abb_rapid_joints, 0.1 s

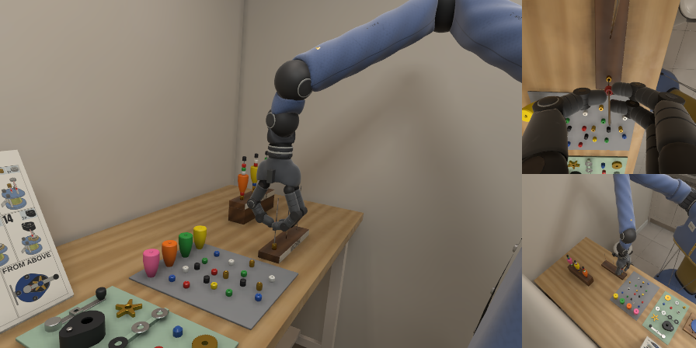R joints 123 18 -125 114 -57 20 -27, 676 -27 80, -1 -1 -100, -88 -48 1, 4, tips 0 -15 159, 15 13 160, -15 10 159. Torso joints 626. Base. Camera 44 453 393, 81 -55 -22, -54 -84 7
MoveAbsJ [123.0,18.2,-125.0,113.7,-57.0,20.1,-27.2], vmax, fine, tool0;
g_MoveTo 4.1;
Set_thumb [0.0,-14.8,159.0];
Set_index [15.2,13.1,160.4];
Set_middle [-15.2,10.4,159.5];
Set_torso [626.1];
Set_base [0.0,0.0,0.0];

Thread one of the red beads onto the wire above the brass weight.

MoveAbsJ [121.5,18.0,-125.5,113.9,-56.2,18.0,-26.9], vmax, fine, tool0;
g_MoveTo 2.2;
Set_thumb [0.0,-13.6,158.4];
Set_index [15.2,11.6,159.8];
Set_middle [-15.2,10.5,159.4];
Set_base [-0.1,0.1,0.0];
